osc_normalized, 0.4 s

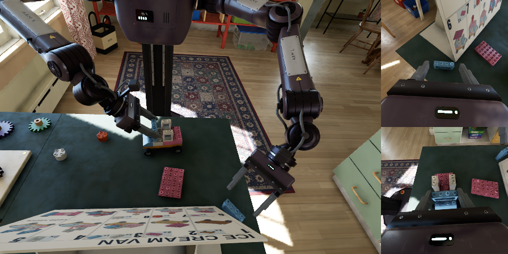R 502 18 92, -9 72 -69, 99 13 0, 63. L 732 261 76, 42 -57 -71, -81 -59 1, 76. Base. Camera 942 61 553, -69 12 -72, 6 99 10

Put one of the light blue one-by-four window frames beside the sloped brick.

[-0.001, 0.002, -0.028, 0.000, 0.000, 0.000, 0.04, 0.000, 0.000, 0.000, 0.000, 0.000, 0.000, -0.39, 0.000, 0.000, 0.000]
